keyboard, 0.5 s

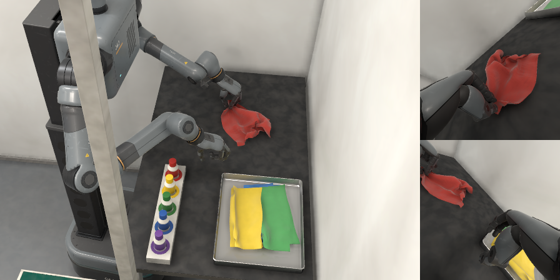R 38 1373 1182, 1 100 0, 98 -1 18, 49, tips 17 15 124, 27 80 125, 6 80 125, -13 40 66. L 116 1453 1530, -1 100 -1, -99 -1 15, 0, tips 17 -33 124, 24 -48 124, 6 -50 122, -14 -43 56. Base. Camera 1492, 2 74 68, 100 -2 0

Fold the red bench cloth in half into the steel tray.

R> d31 f12 w56 q11 x3 thumb 0 -3 0
